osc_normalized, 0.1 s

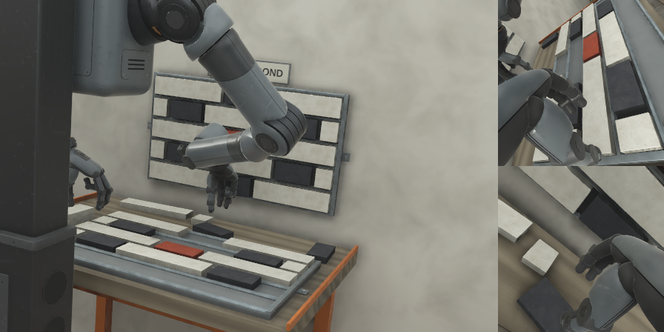R 528 -125 70, -3 0 -100, 100 -1 -3, 57, tips 17 10 124, 27 83 125, 6 84 125, -13 40 66. L 273 127 82, 2 -2 -100, -32 95 -3, 57, tips 17 -10 124, 27 -84 125, 6 -84 125, -13 -40 66. Base. Camera -890 -742 489, 92 35 -19, 37 -92 10

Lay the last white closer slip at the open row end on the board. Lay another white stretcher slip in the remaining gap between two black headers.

[0.060, 0.099, -0.023, 0.002, -0.012, -0.001, -0.18, 0.000, 0.000, 0.000, 0.000, 0.000, 0.000, 0.000, 0.000, 0.000, 0.000, 0.000, 0.000, 0.040, 0.147, -0.024, 0.008, -0.002, -0.142, -0.19, 0.000, 0.000, 0.000, 0.000, 0.000, 0.000, 0.000, 0.000, 0.000, 0.000, 0.000, 0.000, 0.000, 0.000, 0.000]
